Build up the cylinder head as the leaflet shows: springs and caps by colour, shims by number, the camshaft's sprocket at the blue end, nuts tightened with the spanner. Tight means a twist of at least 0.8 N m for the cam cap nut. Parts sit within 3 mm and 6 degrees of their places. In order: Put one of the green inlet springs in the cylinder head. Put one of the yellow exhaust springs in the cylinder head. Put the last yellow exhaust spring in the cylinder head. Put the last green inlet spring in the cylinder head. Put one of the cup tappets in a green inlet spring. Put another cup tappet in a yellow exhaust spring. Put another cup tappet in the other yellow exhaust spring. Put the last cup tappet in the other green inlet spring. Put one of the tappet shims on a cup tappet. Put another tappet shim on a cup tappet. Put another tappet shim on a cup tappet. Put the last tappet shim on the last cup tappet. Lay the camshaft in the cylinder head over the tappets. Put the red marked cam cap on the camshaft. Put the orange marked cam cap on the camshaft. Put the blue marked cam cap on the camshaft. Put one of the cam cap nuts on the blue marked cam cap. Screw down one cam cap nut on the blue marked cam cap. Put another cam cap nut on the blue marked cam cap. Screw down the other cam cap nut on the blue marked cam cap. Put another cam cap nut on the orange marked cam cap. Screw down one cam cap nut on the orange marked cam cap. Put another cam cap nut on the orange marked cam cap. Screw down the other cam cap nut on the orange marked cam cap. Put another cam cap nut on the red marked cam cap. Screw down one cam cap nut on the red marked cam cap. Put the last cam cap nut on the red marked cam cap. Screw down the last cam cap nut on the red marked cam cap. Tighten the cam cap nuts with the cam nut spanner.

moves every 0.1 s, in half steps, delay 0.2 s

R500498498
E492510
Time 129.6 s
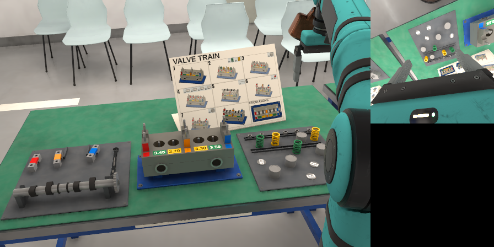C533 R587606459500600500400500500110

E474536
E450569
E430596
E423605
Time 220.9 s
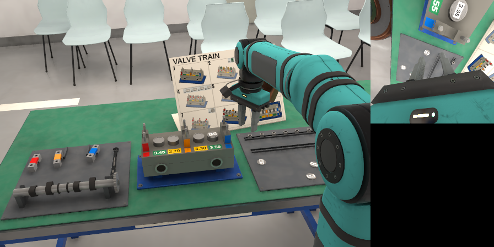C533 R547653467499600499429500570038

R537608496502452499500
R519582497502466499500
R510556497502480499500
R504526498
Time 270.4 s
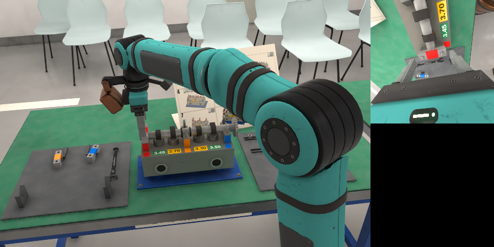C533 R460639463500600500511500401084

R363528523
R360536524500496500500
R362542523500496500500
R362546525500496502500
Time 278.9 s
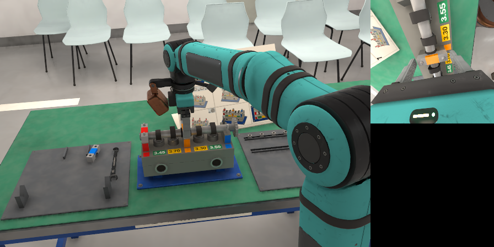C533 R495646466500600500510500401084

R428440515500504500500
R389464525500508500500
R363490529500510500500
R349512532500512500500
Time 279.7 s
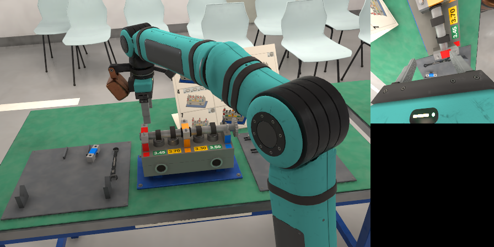C533 R460637474501600500501500400084

R352556532502512502500
R361570530502512502500
R371582528500512502500
R395596521500510502500
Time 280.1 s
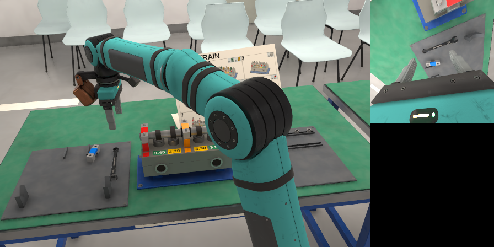C533 R433647480500600500494500400084

R421600517500508502500
R455584509502506502500
R480560504
R496530499500502502500
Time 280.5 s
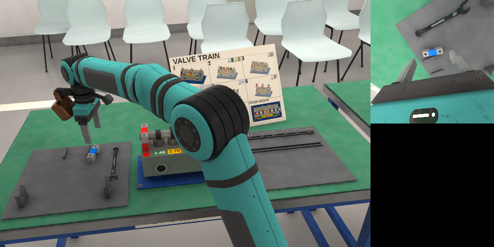C533 R414664484500600500488500401084

R500512498
hold
hold
hold
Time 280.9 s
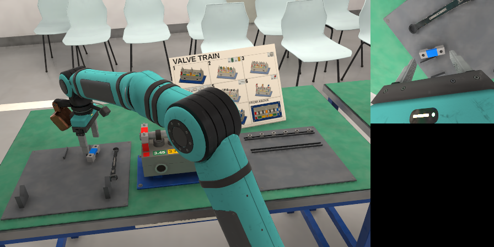C533 R413670484500600500487500401084

R502512500
R502526500
R502538500
R502536498
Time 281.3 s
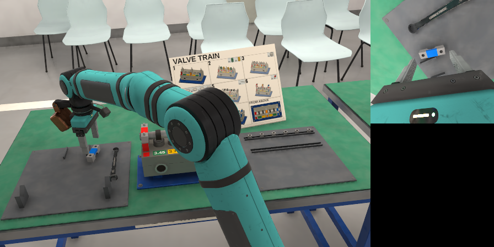C533 R413672485500600500487500401084

R504528497
R502518498
hold
hold
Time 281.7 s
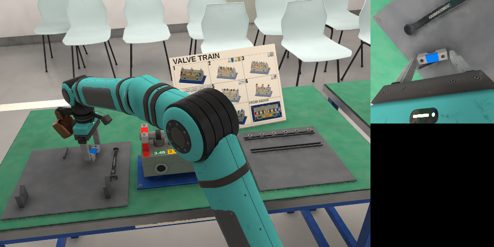C533 R413679485500600500487500401084

hold
hold
R502496498500500500460
R502496498500500500460
R502498498502500500460
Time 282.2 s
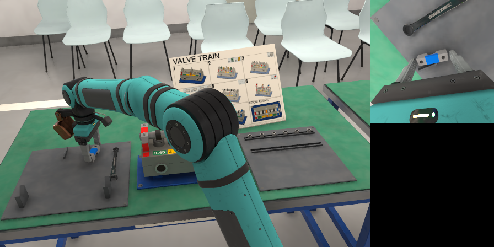C533 R413679485500600500487500401081

R502498498502500500490
R502498498500500500490
R502498500500500500490
hold
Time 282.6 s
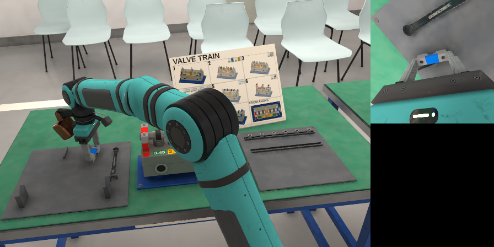C533 R413679484500600500487500401072

hold
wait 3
R504474497
R506448497
R514410496500498500500
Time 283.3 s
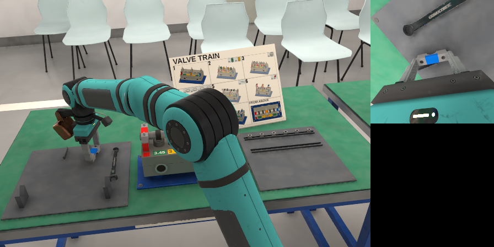C533 R413679485500600500487500401072

R526386495500496500500
R547374492500494500500
R569372490500492500500
R593384486500492500500
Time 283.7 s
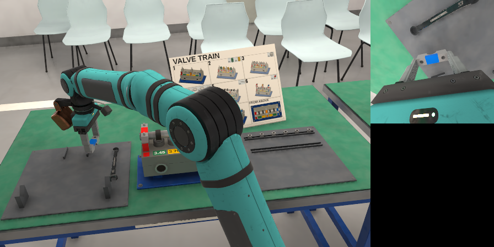C533 R415664484500600500488500401072

R611398485500492500500
R627416481500492500500
R637432480500492498500
R643448480500494498500
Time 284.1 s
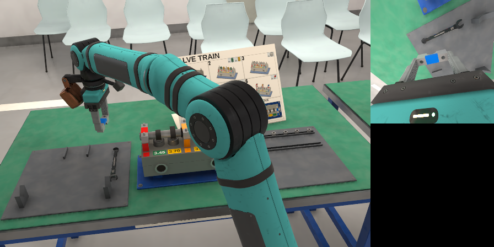C533 R432644482499600500493500400072

R645460479500494498500
R649468479500492500500
R649476478500492500500
R652482478500492498500
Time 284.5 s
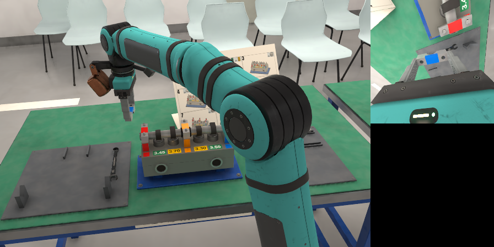C533 R457635479500600500498500400072

R652486478500492498500
R652488478500492498500
R653490478500492498500
R653496478500492498500
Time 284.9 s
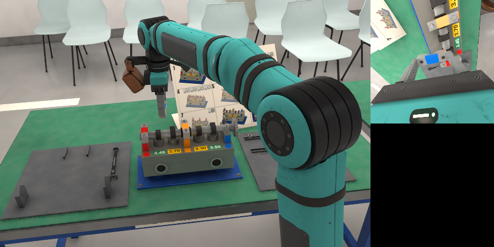C533 R484632475499600500503500400072

R651500478500492498500
R640510479500494498500
R620518483500494498500
R583524487
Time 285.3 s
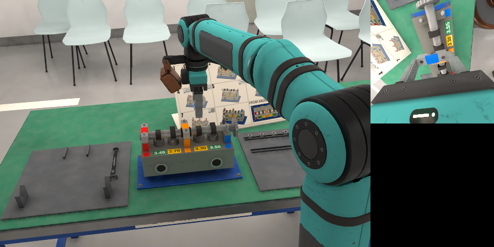C533 R511632471499600500508500400072

R551526493
R522516496
R508508499
hold
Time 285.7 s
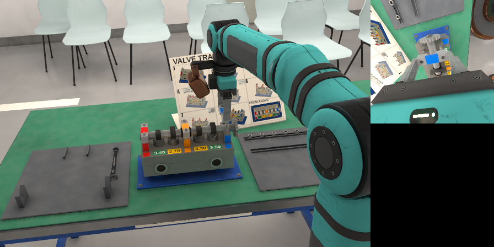C533 R525636469500600500510500401072

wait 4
R500498498
hold
hold
R500502498
R498506498
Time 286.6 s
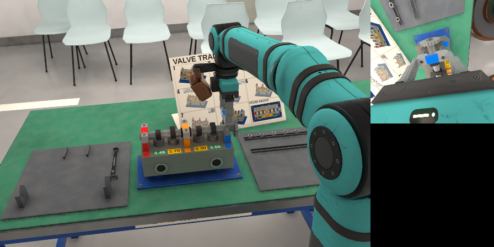C533 R526637469500600500510500401072

R498516498
R500522498
R500526498
R500526496
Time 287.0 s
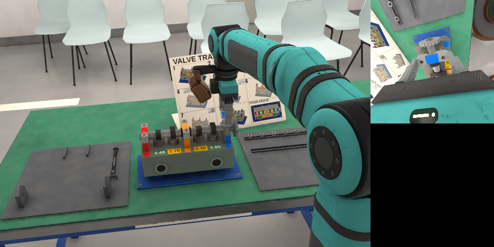C533 R525640469500600500510500401072

R500524496
R502522498
R502514498
hold
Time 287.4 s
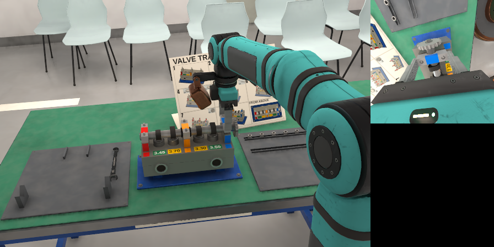C533 R525645469500600500510500401072

hold
R500500498500498500512
hold
hold
hold
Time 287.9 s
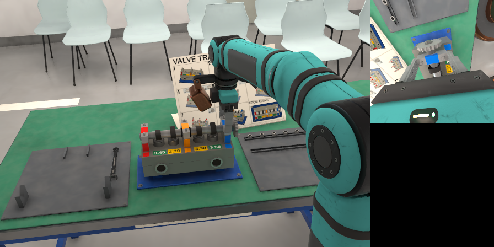C533 R526646469500600500511500401083

hold
hold
R500474498
R500446498502506500500
R502410498502536500500
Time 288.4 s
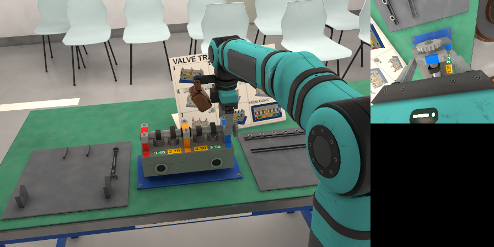C533 R525645469500600500511500401084

R502386500500570500500
R504372502500600502500
R506370506500616500460
R511374510500620500460
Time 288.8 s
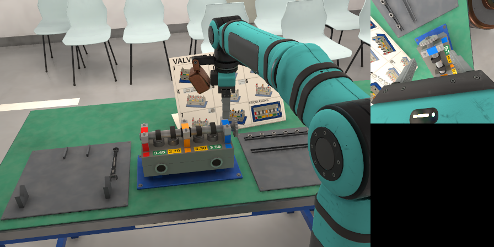C533 R526627469500600500476500403084

R516386515500614500460
R523426525500600500472
R529476534500588500500
R534536542500592500500
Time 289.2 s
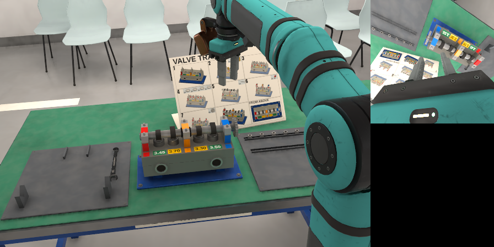C533 R528607472500600501419500442027

R536578544500604500500
R538604543500618500500
R539614543500624500500
R539616543500626500500
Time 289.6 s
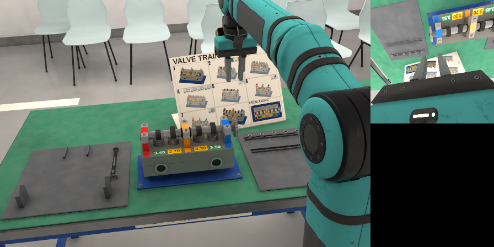C533 R534618480500600500400500502027

R538616543500626498500
R538618542501626497500
R537618543502626499500
R538616542501626499500
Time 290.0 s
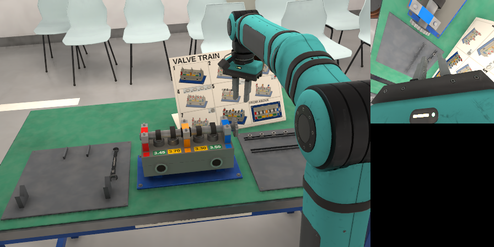C533 R541639488500600499431501572027

R537614542500626500500
R535612542500622500500
R532604538500612498500
R525582527502582498500
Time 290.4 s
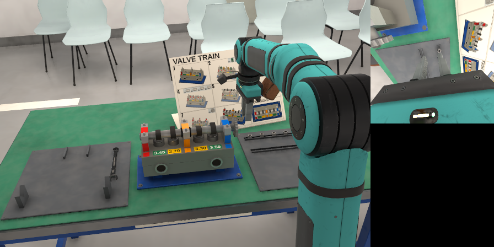C533 R548661496500600499502501600027

R516556517502548500500
R509528508502520499500
R503508501500506500500
R500498500
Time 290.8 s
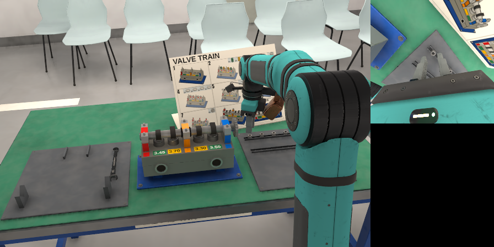C533 R551673500500600500540500592027

hold
hold
R502516499
R500532500
R500538500
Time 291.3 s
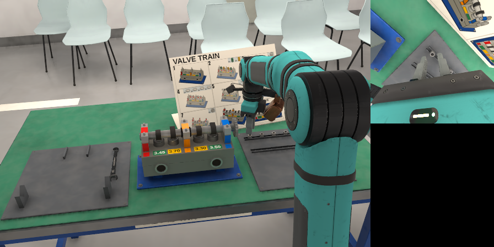C533 R551673501500600500540500592027

R499528498
R501514497
hold
hold
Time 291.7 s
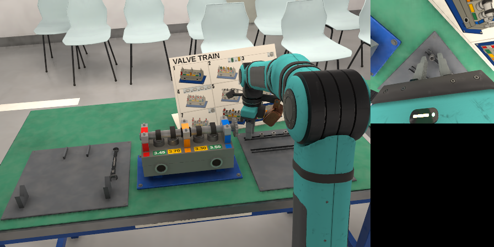C533 R551679501500600500540500592027

R499498498
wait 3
R501498497500500500473
hold
hold
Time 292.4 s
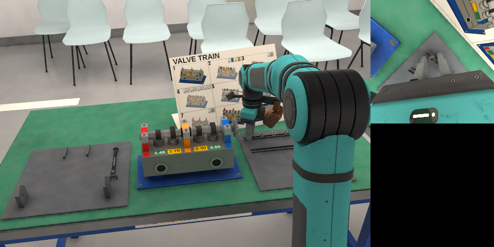C533 R551680501500600500540500592024

R500496500
hold
hold
hold
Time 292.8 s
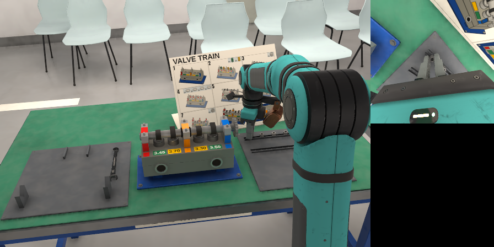C533 R551680501500600500540500592012

R499480498500490500500
R498462496500476500500
R498448494502442499500
R495448493502410499500
R494450493500388500500
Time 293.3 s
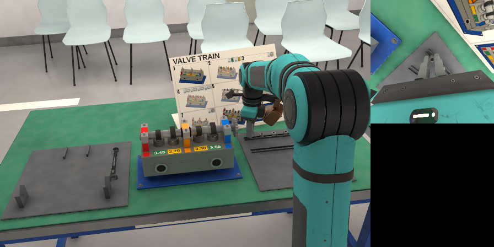C533 R551676501500600500532500595012

R493450493500382500500
R491452489500380500500
R489454487500380500500
R487454485500380500500
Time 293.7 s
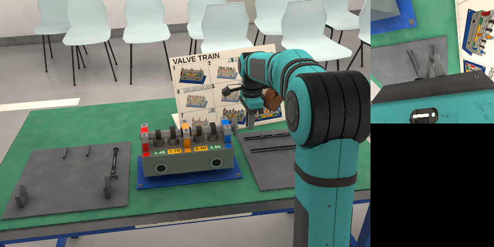C533 R550667500500600500465500594012

R486454485500380500500
R484454482501380501500
R481458481501380502500
R480460480500380500500
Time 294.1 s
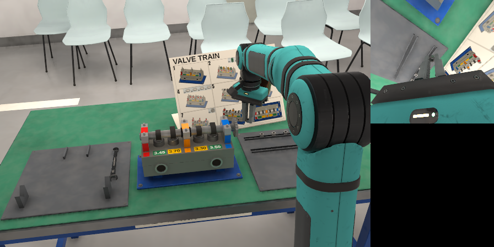C533 R548659497501600500410500544012

R480460479498378500500
R478460476498378500500
R477462475500380500500
R474464474500380500500
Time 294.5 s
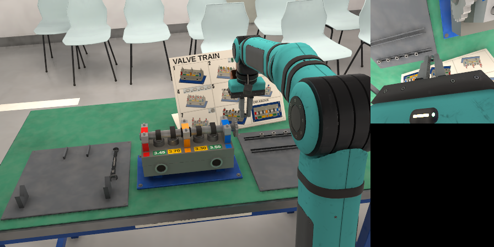C533 R544652494500600500405500470012

R475466473500380500500
R476466473499380501500
R476468473498380501500
R474468472498380501500
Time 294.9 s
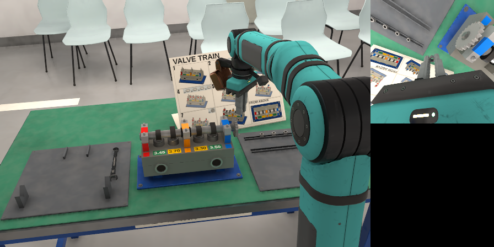C533 R539646490500600500451501413012

R471470472500380500500
R471470471500380500500
R472472470500380500500
R471474469500378500500
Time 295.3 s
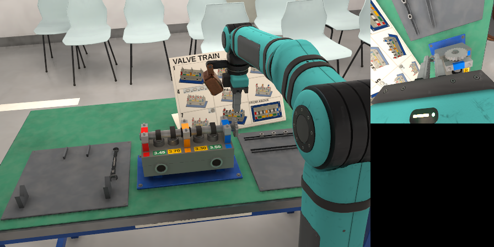C533 R535641485500600500524500403012

R470478469500378500500
R469484468500380500500
R470492468500384500500
R477506476500404500500
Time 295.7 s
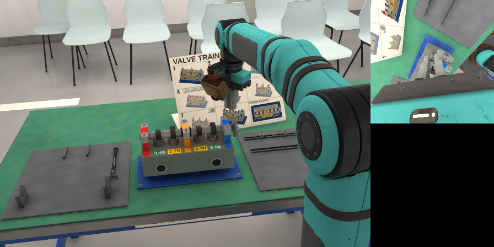C533 R529637480500600500584500446012

R485518484498428501500
R493516491498460500500
R498508496
hold
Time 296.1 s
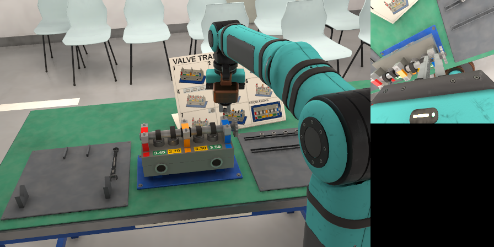C533 R525639476500600500600500500012

hold
R502500498502498500500
R502502496
R502506496
R500508496
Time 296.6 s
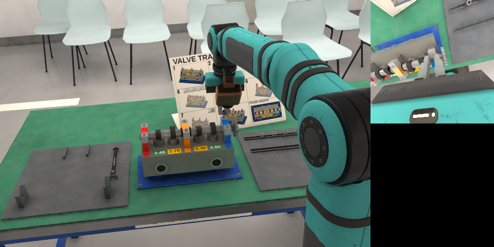C533 R525640476500600500600500505012

R500508498
R500508498
hold
R502502498
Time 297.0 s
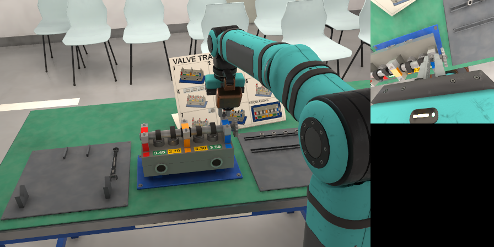C533 R525641475500600500600500505012

hold
hold
R502498498500546498500
R502496498500590498500
R502496498500624500500
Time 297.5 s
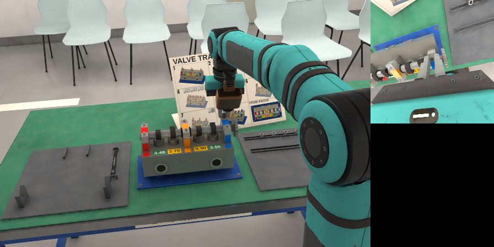C533 R525642475500600500600500504012

R502496498500628500500
R501496497500630500500
R502496496500630500500
R503496497500630500500
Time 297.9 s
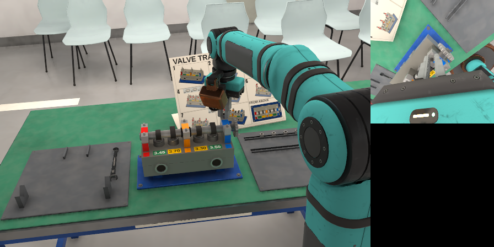C533 R525642475501600500577499436012

R502496497500630500500
R503496497500630500500
R503496496500630500500
R502496496500630500500
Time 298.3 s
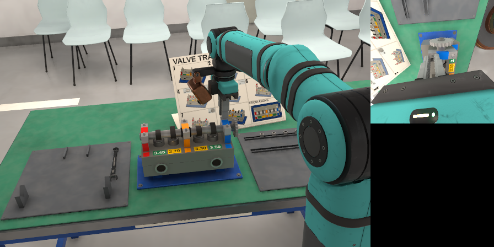C533 R525642476500600500506500400012

R503496495500630500500
R503496496500630500500
R502496496500630500500
R502496494500630500500
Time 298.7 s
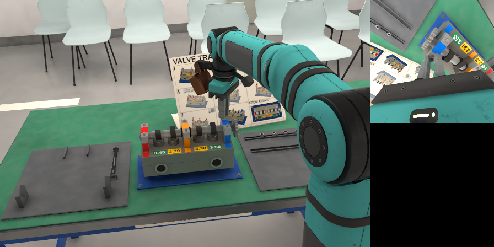C533 R525642476500600500431500427012

R503496495500630500500
R502496494500630500500
R502496496498630500500
R502496496498630500500
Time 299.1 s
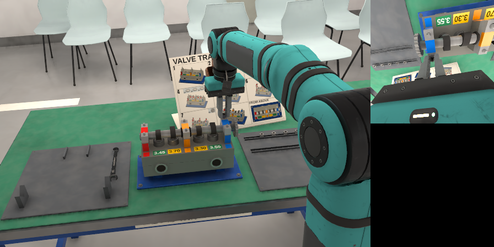C533 R525642476499600500400499500012

R501496496498630501500
R502496495499630498500
R502496496499630498500
R501496496498630499500
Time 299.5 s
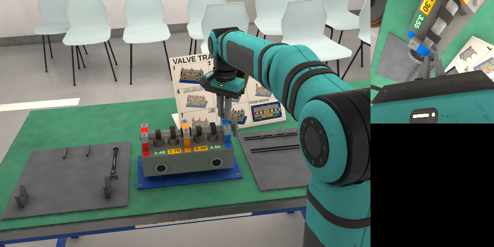C533 R525642476499600501432499573012

R500496496499630502500
R501496496500630500500
R500496496498630500500
R501496496498630500500
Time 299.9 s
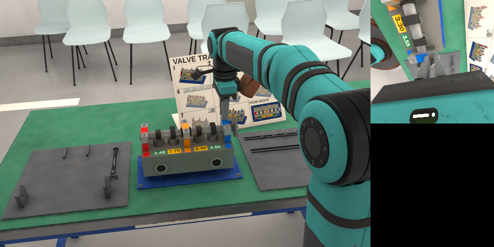C533 R525642476500600501506499600012

R501496497498630501500
R501496497500610500500
R500496497500566500500
hold
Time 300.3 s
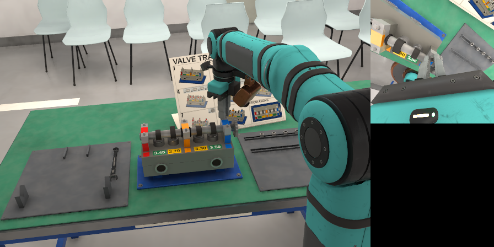C533 R525642476500600500577500564012

R502496497499506502500
hold
hold
hold
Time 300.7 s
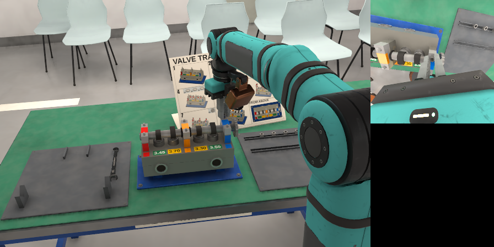C533 R525642475500600500588500548012

R501498498500500500500
hold
hold
hold
R501498498500500500510
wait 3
